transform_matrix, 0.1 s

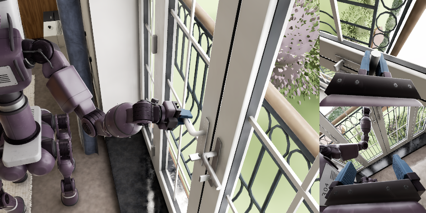R 468 -112 1179, 24 93 -28, 92 -30 -24, 94. L 639 720 1096, 0 95 -32, 0 32 95, 17. Camera 1401 382 1862, -72 22 -66, 27 96 2
right matrix: 0.305 0.923 0.236 0.468 0.198 -0.304 0.932 -0.112 0.932 -0.237 -0.276 1.179; gripper: 0.094
left matrix: -1.000 0.001 -0.003 0.639 -0.003 0.319 0.948 0.720 0.002 0.948 -0.319 1.096; gripper: 0.017

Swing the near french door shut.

right matrix: 0.306 0.922 0.236 0.468 0.199 -0.304 0.932 -0.111 0.931 -0.238 -0.276 1.178
left matrix: -1.000 -0.002 -0.004 0.641 -0.005 0.319 0.948 0.725 0.000 0.948 -0.319 1.098; gripper: 0.030
